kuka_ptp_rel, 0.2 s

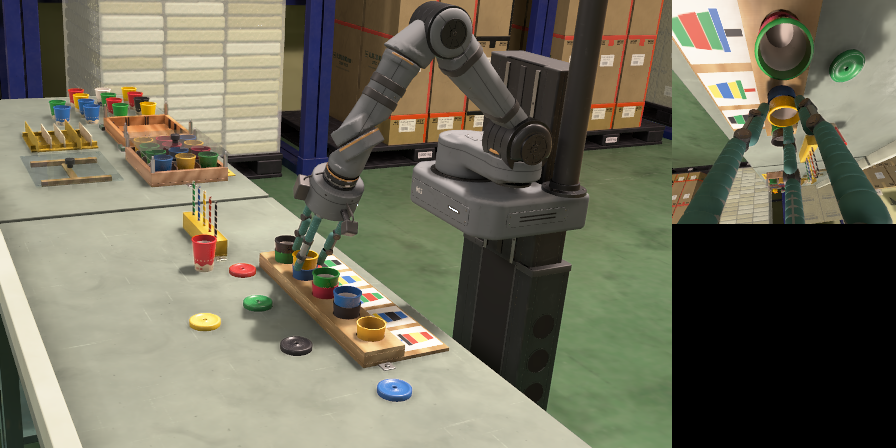R joints -88 90 36 114 -59 38 78, 437 23 74, 10 -42 -90, 75 63 -21, 47. Torso joints 786. Base. Camera 1111 1427 706, -44 -83 -34, -89 44 6

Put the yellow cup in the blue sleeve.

PTP_REL {A1 -0.05, A2 0.03, A3 0.34, A4 -0.12, A5 -0.20, A6 -0.06, A7 0.32}
GRIP(63.6)
